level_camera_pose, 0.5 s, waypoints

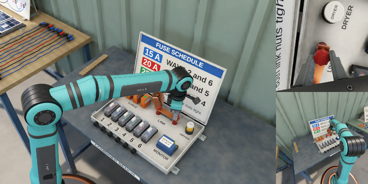R 166 970 837, 0 100 0, -24 0 -97, 29. Camera 1032, -1 70 71, 100 1 0
R541743459500600500476500403029

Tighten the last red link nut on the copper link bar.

R542738459500600500478500402050
